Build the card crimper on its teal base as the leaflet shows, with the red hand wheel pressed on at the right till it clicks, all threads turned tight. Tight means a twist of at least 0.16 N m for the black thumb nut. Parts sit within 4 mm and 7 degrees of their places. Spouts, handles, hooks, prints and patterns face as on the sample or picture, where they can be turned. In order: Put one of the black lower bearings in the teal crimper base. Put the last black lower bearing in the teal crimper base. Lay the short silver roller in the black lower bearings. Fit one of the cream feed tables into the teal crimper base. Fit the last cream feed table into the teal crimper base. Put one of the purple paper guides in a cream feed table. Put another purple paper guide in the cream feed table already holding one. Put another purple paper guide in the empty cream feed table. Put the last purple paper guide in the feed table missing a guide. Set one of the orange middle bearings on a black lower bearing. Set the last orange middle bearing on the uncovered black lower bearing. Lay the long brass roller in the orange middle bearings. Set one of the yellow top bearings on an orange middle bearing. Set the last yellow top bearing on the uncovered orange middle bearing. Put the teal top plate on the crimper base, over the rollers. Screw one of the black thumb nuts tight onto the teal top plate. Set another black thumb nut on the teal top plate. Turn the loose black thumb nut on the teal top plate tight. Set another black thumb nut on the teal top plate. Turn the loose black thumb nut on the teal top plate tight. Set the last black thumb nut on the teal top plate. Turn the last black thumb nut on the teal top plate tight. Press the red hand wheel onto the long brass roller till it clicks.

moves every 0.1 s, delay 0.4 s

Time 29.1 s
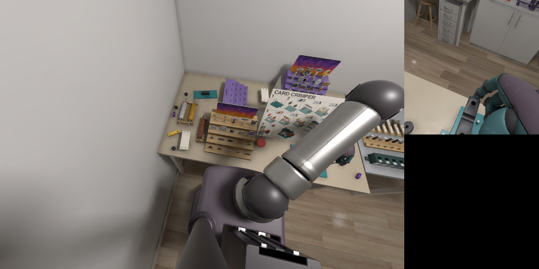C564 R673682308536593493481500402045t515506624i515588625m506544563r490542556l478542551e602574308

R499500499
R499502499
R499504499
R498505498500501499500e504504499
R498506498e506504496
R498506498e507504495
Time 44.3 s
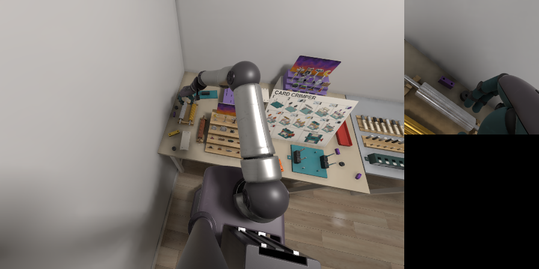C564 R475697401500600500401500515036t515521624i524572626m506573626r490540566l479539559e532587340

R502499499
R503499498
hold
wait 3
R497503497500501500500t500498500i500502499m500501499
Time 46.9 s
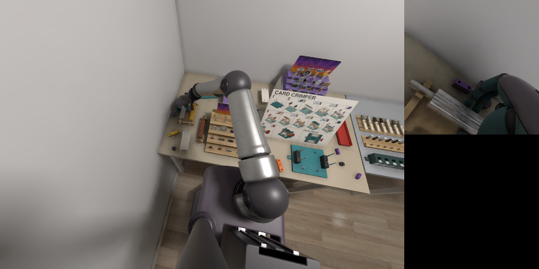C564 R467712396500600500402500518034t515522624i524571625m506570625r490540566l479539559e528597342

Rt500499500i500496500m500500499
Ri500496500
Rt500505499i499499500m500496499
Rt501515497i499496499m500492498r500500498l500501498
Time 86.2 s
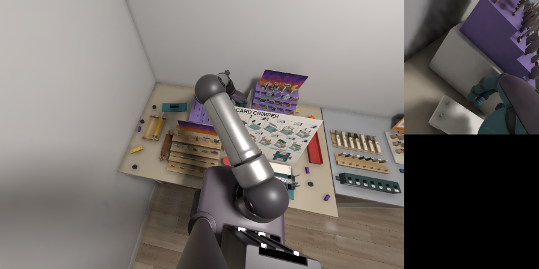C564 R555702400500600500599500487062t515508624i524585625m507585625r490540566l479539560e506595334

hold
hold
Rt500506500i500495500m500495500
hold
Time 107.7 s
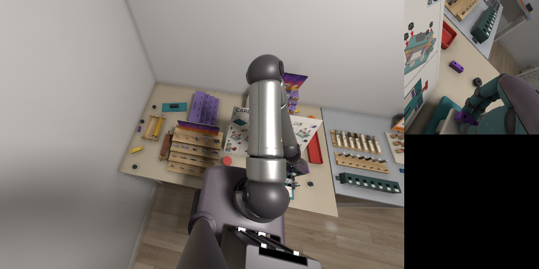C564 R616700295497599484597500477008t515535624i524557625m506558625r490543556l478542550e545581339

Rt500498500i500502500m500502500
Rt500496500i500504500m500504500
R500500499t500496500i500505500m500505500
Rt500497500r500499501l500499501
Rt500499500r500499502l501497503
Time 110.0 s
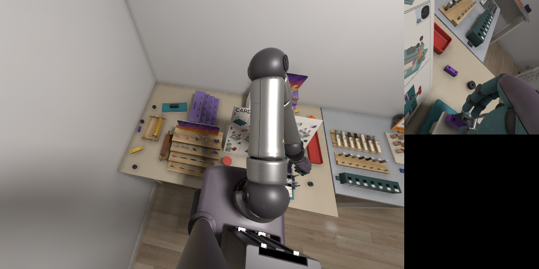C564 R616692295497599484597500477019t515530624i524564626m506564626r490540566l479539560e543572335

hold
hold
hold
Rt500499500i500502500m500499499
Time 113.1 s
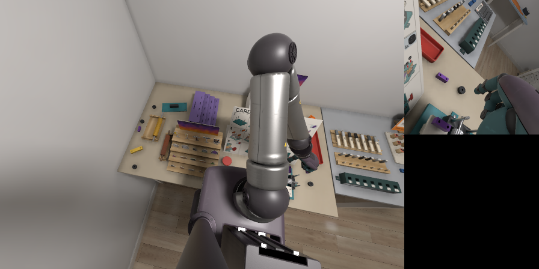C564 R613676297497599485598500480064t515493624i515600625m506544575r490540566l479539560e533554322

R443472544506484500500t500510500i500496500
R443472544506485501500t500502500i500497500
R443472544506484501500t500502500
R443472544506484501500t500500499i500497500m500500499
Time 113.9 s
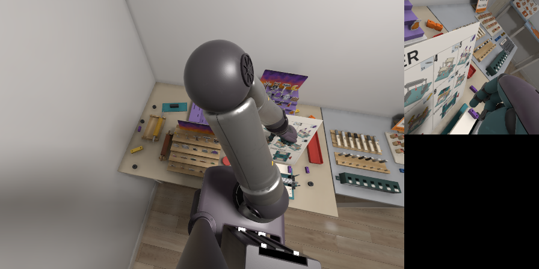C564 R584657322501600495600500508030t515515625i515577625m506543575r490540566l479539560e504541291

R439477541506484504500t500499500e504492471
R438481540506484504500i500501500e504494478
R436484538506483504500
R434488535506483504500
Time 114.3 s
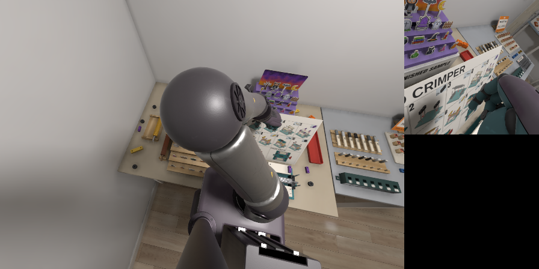C564 R566649336500600501597500525026t515518624i515574625m506543573r490540566l479539559e499538275

R431491533506482504500
R430496530506482504500
R429500527506482505500
R428504524506482505500
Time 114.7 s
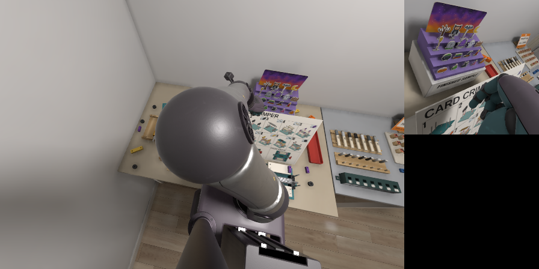C564 R547643349496600507591501541028t515517624i515576625m506543574r490540566l479539560e499536267

R427508521506482505500
R427512517505483505500
R427516514505483505500
R428520511505483505500
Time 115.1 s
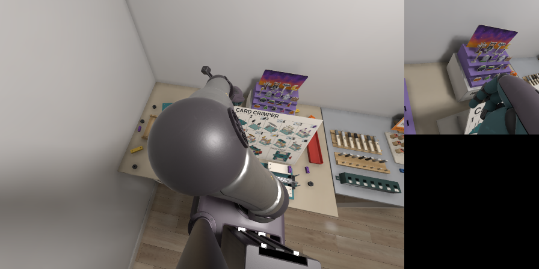C564 R525641359490599512582501557028t515517624i515576625m506543575r490540566l479539560e497537265

R428524508505483505500
R429528504505484505500
R430531501504484505500
R431533499504485505500
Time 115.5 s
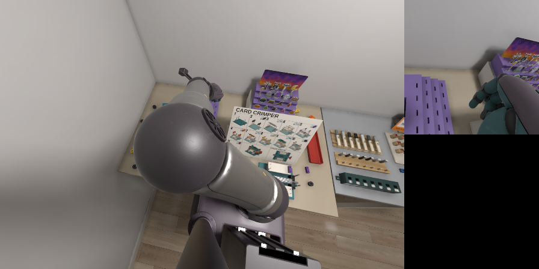C564 R502644366483597515570501571028t515517624i515576625m506543575r490540566l479539560e492540266

R432535497504485506500
R433537496503485506500
R434538494503485506500
R434538494502486506500
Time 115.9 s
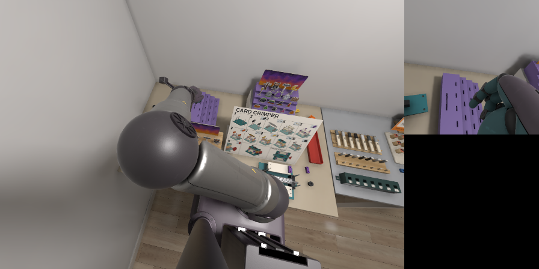C564 R480652368476596516556500583028t515517624i515576625m506543575r490540566l479539560e485547268

R434538494502486506500
R434538494502486506500
R434538494502485506500
R434538495502485506500
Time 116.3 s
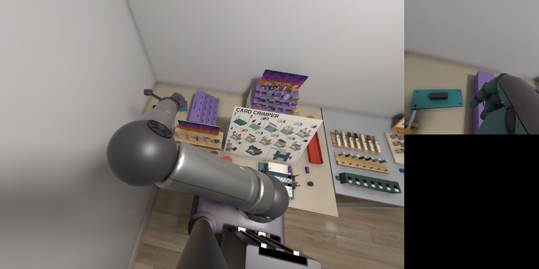C564 R458663368468594515542500591028t515517624i515576625m506543575r490540566l479539560e476556270

R434538495501485506500
R434538495501486506500
R435538495501486506500
R440539495501487505500
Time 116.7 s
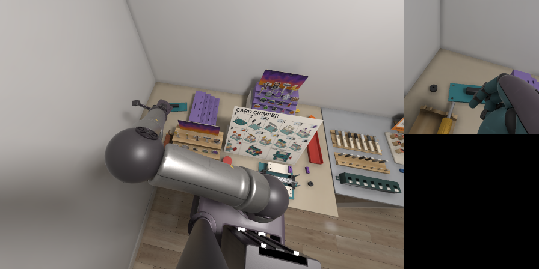C564 R438675366461591512528500596028t515517624i515576625m506543575r490540566l479539560e469567272

R447538496501488505500
R463534497
R479527498500495502500
R492517498
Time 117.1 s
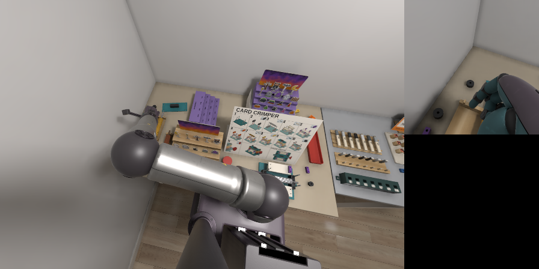C564 R417687365454589506513500599028t515517624i515576625m506543575r490540566l479539560e464579277

R498508499500499501500
hold
hold
R501500499
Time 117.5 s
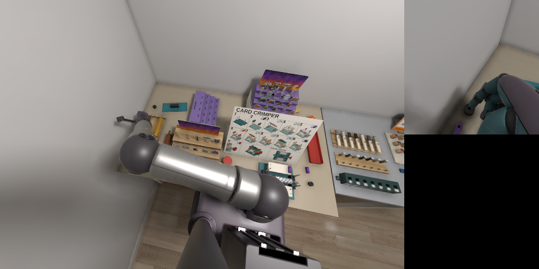C564 R403698364451587502503500600028t515517624i515576625m506543575r490540566l479539560e461592281

hold
hold
hold
hold
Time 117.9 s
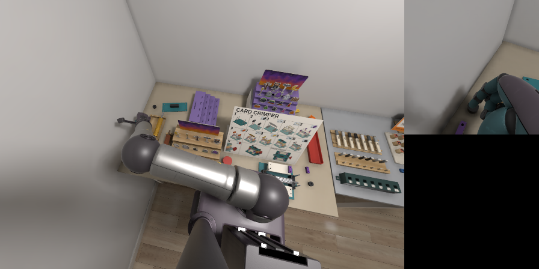C564 R402700364450586501502500600028t515517624i515576625m506543575r490540566l479539560e461594282

R502498499
hold
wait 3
R500504500t500498500i500502500
R498510500500501500500
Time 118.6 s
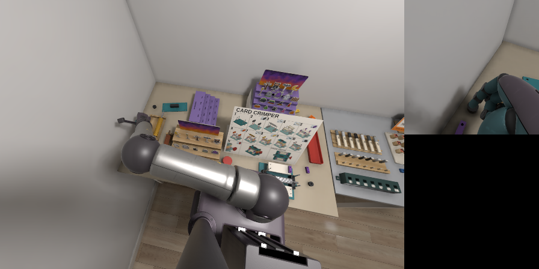C564 R402700364450586501502500600028t515517624i515576625m506543575r490540566l479539560e461594282

R495520500500503500500
R493528500500504500500
R493532500500504500500
R495531500
R497526499
R499519499
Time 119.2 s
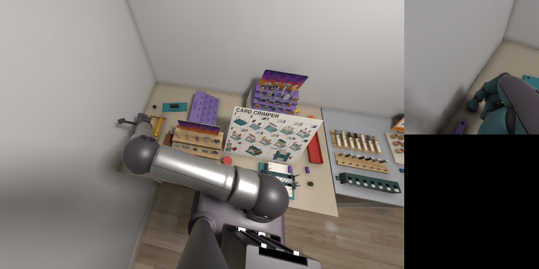C564 R401704364450587502504500600030t515515624i515578625m506543575r490540566l479539560e459600281

R500512499
hold
hold
hold
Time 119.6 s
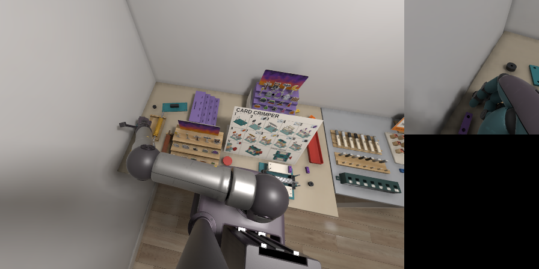C564 R399712365450587503506500600031t515515624i515578625m506543575r490540566l479539560e458608280

hold
Rt500506500i500495500
hold
Ri500495500
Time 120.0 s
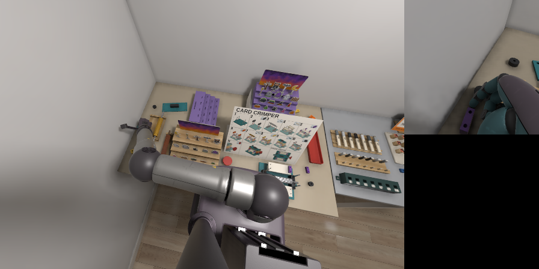C564 R399716364450587503506500600031t515515624i515578625m506543575r490540566l479539560e458612279

Rt500505500i500495500
Ri500495500
Rt500504500i500495500
Rt499501500i500499500
Rt499506499i500495499m500500499r500500499l500500499
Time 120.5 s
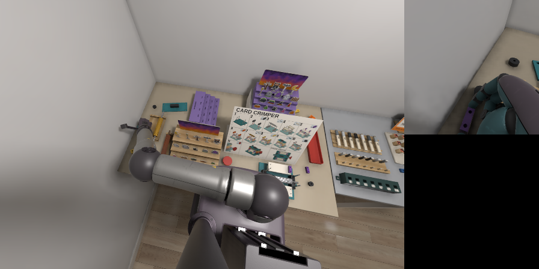C564 R399716364450587503506500600023t516520625i515573625m506543574r490540566l479539560e458612279

Rt500510498i501491498m500500497r500500497l501500497
Rt500510498i501490498
Rm500500497r500500497l501501497
Rt500506499i500494499m500500497r500500497l500500498
Rt500505499i500495499m500500497r500500497l500500498
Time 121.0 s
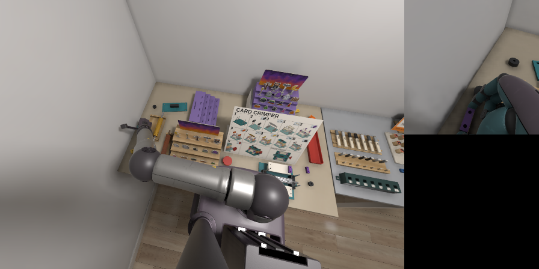C564 R399716364450587503506500600020t516522625i515570626m506543574r490540565l478539559e458612279

Rm500500497r500501498l500501498
Rl500501499
hold
hold
R501492499
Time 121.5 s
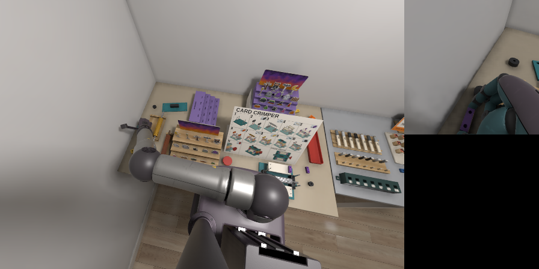C564 R399716364450587503506500600019t516523624i515570625m506543569r490540561l479540555e458612279

R503484500
R510470500500501500500
R520459502
R535452503
R547451503e513438507
R556451504500501500500e518437509
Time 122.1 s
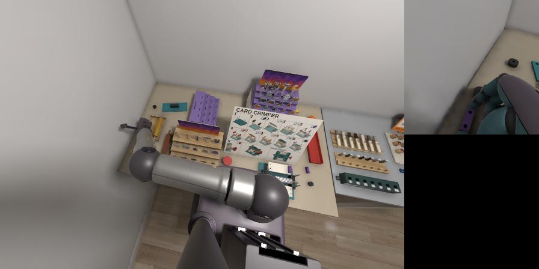C564 R399714364450587503506500600019t515523624i515570625m506543567r491541560l479541554e458610279

R560452503t500506499i501494499e523437510
R562452504t500507499i501493499m500501499r499501499e528438513
R562452504t500509498i501492498m500501498r499501498l500500499
R562452504i501491498m500501498l500501498
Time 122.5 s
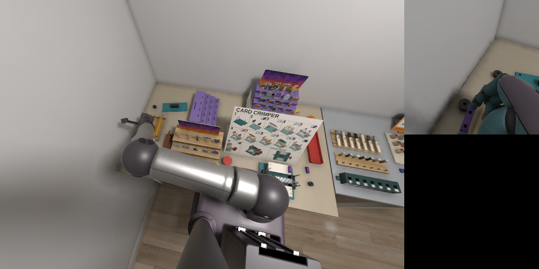C564 R408701366450587504508500600019t515523624i515570625m506543567r491541560l479541554e460594281

R561451504500501500500t500510498i501490498m500500497r500501498
R562452504t501511498m500500498r500501498l500501498
R562451504m500500498r500501498
R562452504i502489498
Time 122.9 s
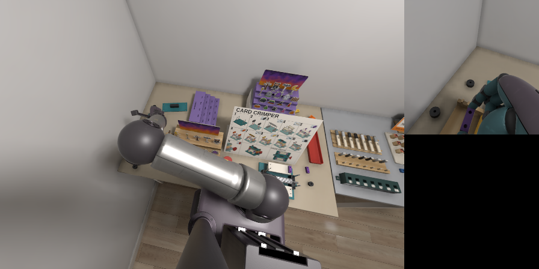C564 R426687367450587505509500600019t515523624i515570626m506544566r490542559l478541554e468575284

R562452504500501500500t501509499i502491498e557451507
R562453503t500505499i501494499e560454503
R563453502t500504499i500495499m500500502r500500502l501499501e564457500
R565456500499501500500m500500503r500499503l501499502e567460497
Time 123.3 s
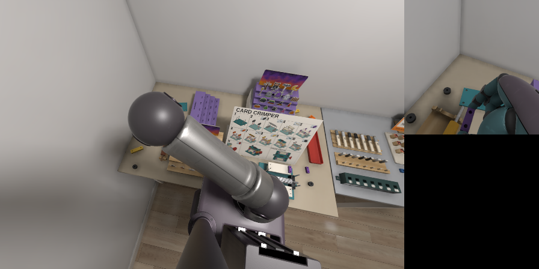C564 R445672369450587505510500600019t515523624i515570625m506544564r490542557l478542552e481558288

R567458498t501506499m500500503
R569462495m500500502l500499502
R570466492500501500500
R572471488
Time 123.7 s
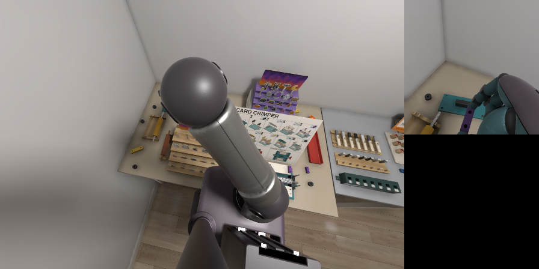C564 R463658370450587506510499599020t515522624i515569626m506544563r490543557l478542551e499543289

R572476484
R573483479500501500500e542486473
R573489475
R572497471500501500500
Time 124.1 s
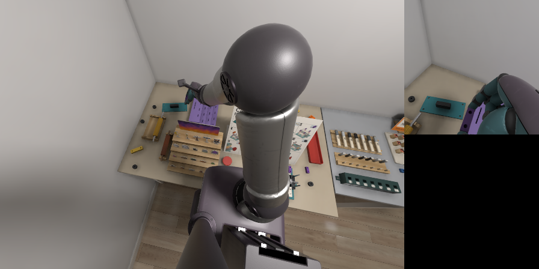C564 R484646369450586506512500599020t515523624i515570626m506544566r490542559l478540554e520532287

R571503468500501500500
R569510465
R567515462500501500500
R564521459500501500500
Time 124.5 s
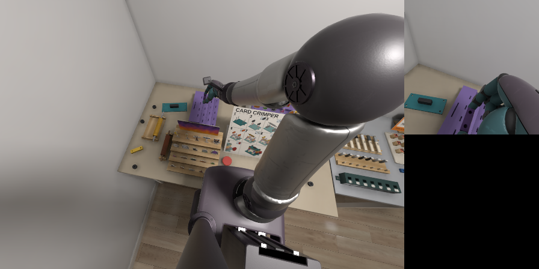C564 R506639364450587507513500599020t515523624i515570626m506544567r490542559l478540554e535527279

R561526458
R557531457499502500500
R555534456
R553536455e525519551
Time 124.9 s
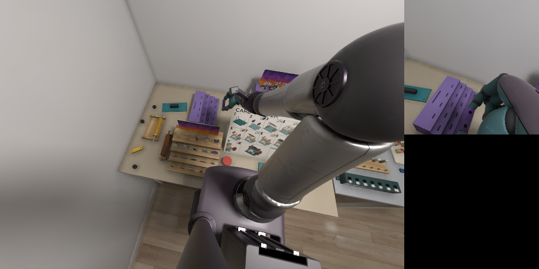C564 R529642353450586507514500599020t515523624i515570626m506544567r490542559l478540554e541526275

R551538455500501500500
R550539454
R550540454500501500500
R550540454500501500500
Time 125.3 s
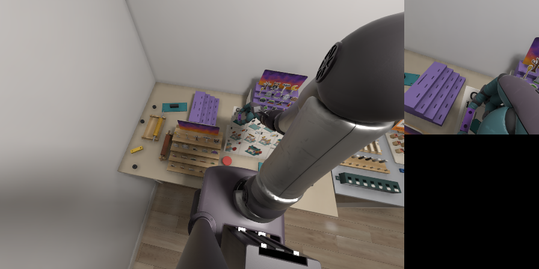C564 R545650342450587508515500599020t515523624i515570626m506544567r490542559l478540554e544528283

R549540454
R549540453500501500500
R549540453
R549540453500501500500
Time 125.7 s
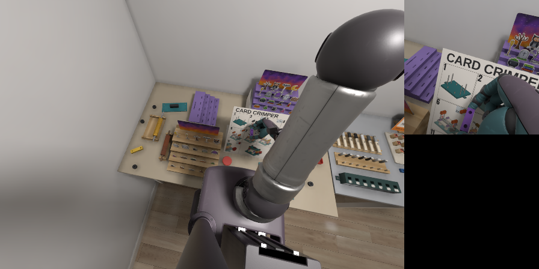C564 R561662328450587508516500599020t515523624i515570626m506544567r490542559l478540554e556537300

R547541454
R542543460500501500500
R533544467
R521539478t500505499m500500501r500500501
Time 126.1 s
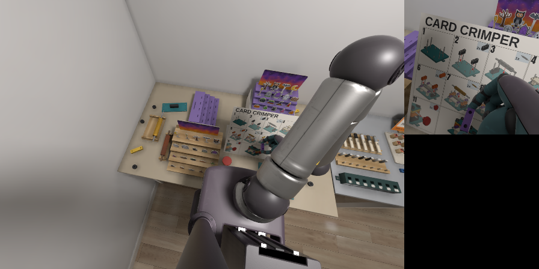C564 R576675314451587509517500599020t515523624i515570626m506544567r490542559l478540554e578552310

R511531487t500506499i501494499
R504519494t500505499
R501510498
Ri500495499
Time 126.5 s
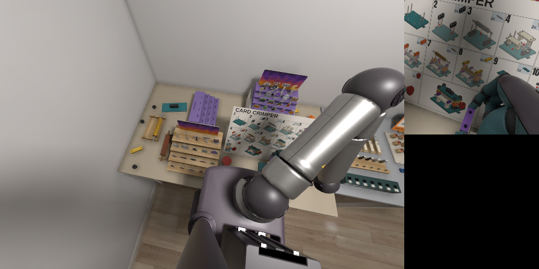C564 R589688302450586509518500598020t515523624i515570626m506544567r490542559l478540554e597569309

hold
hold
hold
hold
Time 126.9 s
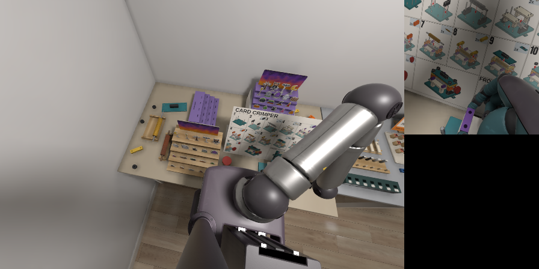C564 R592696299450586509518500598020t515522624i515570626m506544567r490542560l478540554e604577308

hold
R498500499
R497500499
hold
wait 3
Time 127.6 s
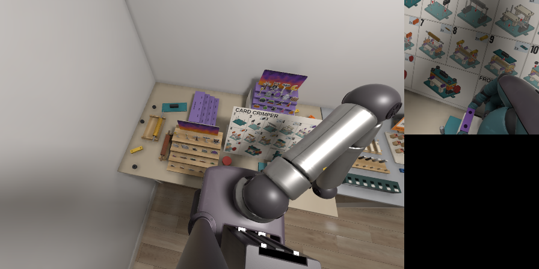C564 R592696299451586509518500598020t515522624i515570626m506544567r490542560l478540554e604578308

R500500500
R500502500500501500500
R500504500
R499506500500502500500
R499506500
R499507500
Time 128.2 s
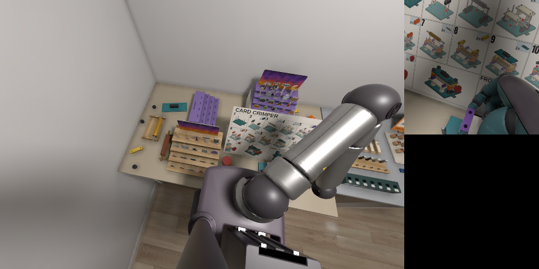C564 R592696299451586509518500598020t515522624i515570626m506544567r490542560l478540554e604578309

R500507500
R499507499
R499506499
R499504499
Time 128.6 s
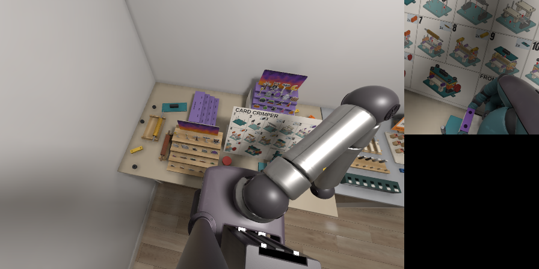C564 R591698299451586510520500598020t515522624i515570626m506544567r490542560l478540554e604579308

hold
hold
hold
R499501499
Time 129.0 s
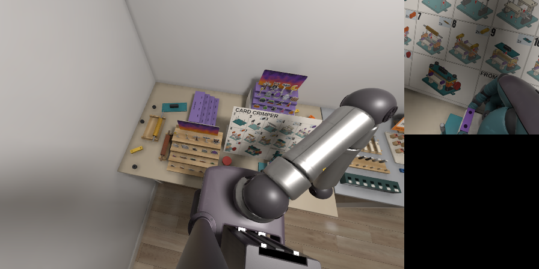C564 R591700299451586510520500598020t515522624i515570626m506544567r490542560l478540554e605581308

hold
R499501499
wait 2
R500500499t500503500i500497500
Rt499500500i500499500
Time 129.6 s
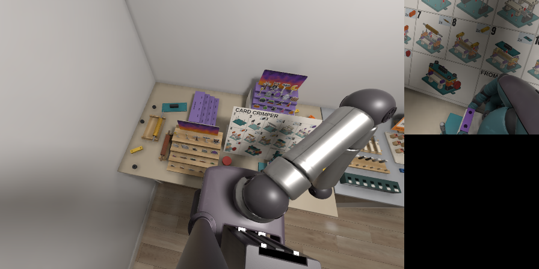C564 R591701299451586510520500598020t515522624i515570626m506544567r490542560l478540554e606582309

Rt500498500i500502500
Rt500496500i500504500
Rt500496500i500505500
Rt500498500i500504500m500500501r500500501l500500501
Rt500499500m500499504r500500502l500500502
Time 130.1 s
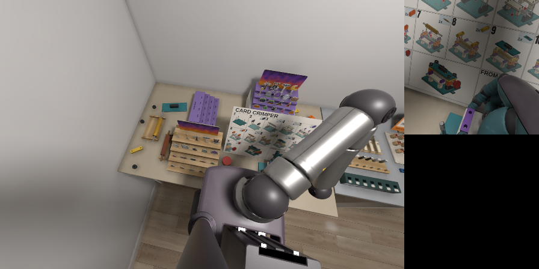C564 R592701299451586510520500598021t515522624i515570626m506544567r490542560l478540554e606582308

Rm500499505l500500503
Rm500500505r500500502l500500502
Rm500500503r500500502l500500502
Rr500500502
